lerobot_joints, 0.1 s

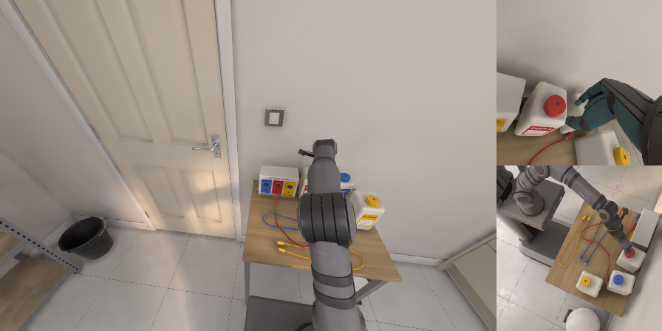R joints -27 34 -43 78 5 36 31, 632 -75 225, 12 -1 -99, 80 -59 10, 15, tips 13 20 104, 13 59 105, 5 37 62. Torso joints 515. Base. Camera 25 170 699, 78 10 -62, 13 -99 0
{"j1.pos": -27.0, "j2.pos": 33.5, "j3.pos": -43.4, "j4.pos": 78.5, "j5.pos": 5.5, "j6.pos": 36.5, "j7.pos": 30.8, "grip.pos": 18, "thumb_x.pos": 12.6, "thumb_y.pos": 20.2, "thumb_z.pos": 104.4, "index_x.pos": 12.8, "index_y.pos": 58.7, "index_z.pos": 105.2, "middle_x.pos": 5.2, "middle_y.pos": 36.8, "middle_z.pos": 62.1, "t1.pos": 514.8, "forward.pos": 0.0, "left.pos": 0.0, "turn_left.pos": 0.0}

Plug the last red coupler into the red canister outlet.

{"j1.pos": -37.2, "j2.pos": 34.8, "j3.pos": -53.4, "j4.pos": 84.8, "j5.pos": 1.7, "j6.pos": 36.1, "j7.pos": 48.5, "grip.pos": 19, "thumb_x.pos": 12.6, "thumb_y.pos": 19.9, "thumb_z.pos": 104.4, "index_x.pos": 13.2, "index_y.pos": 58.6, "index_z.pos": 105.2, "middle_x.pos": 5.2, "middle_y.pos": 36.7, "middle_z.pos": 62.2, "t1.pos": 514.8, "forward.pos": 0.2, "left.pos": -0.1, "turn_left.pos": 0.0}
